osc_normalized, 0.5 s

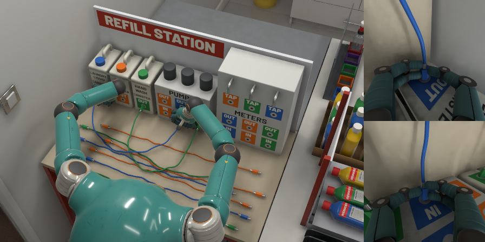R 630 108 46, 20 40 -89, -1 91 41, 7, tips 0 -14 130, 12 9 132, -12 13 131. L 639 531 46, 22 65 -73, 9 73 68, 7, tips 0 13 129, 12 -10 130, -12 -12 131. Base. Camera -536 -463 1623, 58 28 -77, 40 -92 -3

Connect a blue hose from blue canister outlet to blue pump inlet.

[-0.039, -0.003, 0.003, 0.004, 0.083, 0.019, 1.00, 0.000, 0.000, 0.000, 0.000, 0.000, 0.000, 0.000, 0.000, 0.000, 0.000, 0.000, 0.000, 0.000, 0.000, 0.000, 1.00, 0.000, 0.000, 0.000, 0.000, 0.000, 0.000, 0.000, 0.000, 0.000, 0.002, 0.001, 0.000]
